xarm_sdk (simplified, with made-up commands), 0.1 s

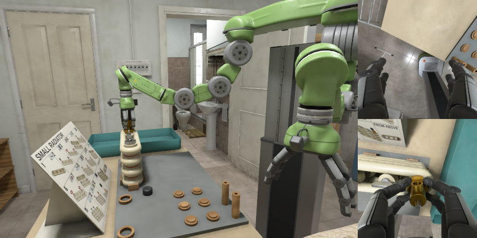R 470 -560 205, 0 0 -100, -28 -96 0, 21, tips 19 -18 145, 18 19 146, -18 20 146, -18 -19 146. L 460 251 211, 0 0 -100, 0 -100 0, 126, tips 18 74 147, 18 -74 147, -18 -74 147, -18 74 147. Base. Camera 925 391 458, -62 -75 -21, -77 64 -2
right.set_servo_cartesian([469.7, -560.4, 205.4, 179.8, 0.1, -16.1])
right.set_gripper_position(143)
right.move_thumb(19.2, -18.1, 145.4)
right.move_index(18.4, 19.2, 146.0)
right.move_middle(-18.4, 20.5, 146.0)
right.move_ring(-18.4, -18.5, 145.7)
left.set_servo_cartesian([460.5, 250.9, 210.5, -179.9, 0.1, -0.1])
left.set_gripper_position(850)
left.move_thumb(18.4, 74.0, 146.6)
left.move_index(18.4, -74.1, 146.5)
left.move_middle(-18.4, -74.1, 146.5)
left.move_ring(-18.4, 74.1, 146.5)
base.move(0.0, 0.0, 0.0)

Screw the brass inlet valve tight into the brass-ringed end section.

right.set_servo_cartesian([470.5, -559.6, 206.1, 179.8, 0.2, -15.1])
right.set_gripper_position(158)
right.move_thumb(19.2, -20.1, 145.4)
right.move_index(18.4, 19.4, 145.6)
right.move_middle(-18.4, 20.7, 145.7)
right.move_ring(-18.4, -20.5, 145.7)
left.set_servo_cartesian([460.6, 251.3, 210.4, -179.9, 0.0, -0.1])
base.move(-0.1, 0.0, 0.0)
